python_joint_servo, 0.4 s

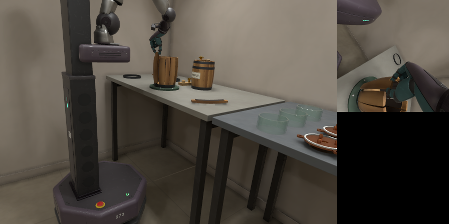R joints 32 16 13 126 46 58 -160, 378 21 1031, 30 10 -95, -23 97 3, 10, tips 16 29 124, 16 62 126, 7 46 62, -11 43 56, -22 42 51. Torso joints 747. Base. Camera -386 -1122 1073, 58 76 -29, 80 -59 6
arm.servo_j([0.558, 0.273, 0.231, 2.192, 0.809, 1.016, -2.800])
arm.gripper.move(0.010)
arm.move_thumb(0.016, 0.029, 0.124)
arm.move_index(0.016, 0.062, 0.126)
arm.move_middle(0.007, 0.046, 0.062)
arm.move_ring(-0.011, 0.043, 0.056)
arm.move_little(-0.022, 0.042, 0.051)
torso.move(0.747)
base.move(0.000, 0.000, 0.000)

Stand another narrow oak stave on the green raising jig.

arm.servo_j([0.511, 0.325, 0.238, 2.116, 0.768, 1.010, -2.702])
arm.gripper.move(0.000)
arm.move_thumb(0.017, 0.039, 0.122)
arm.move_index(0.017, 0.052, 0.123)
arm.move_middle(0.007, 0.045, 0.063)
arm.move_ring(-0.011, 0.043, 0.055)
arm.move_little(-0.021, 0.042, 0.051)
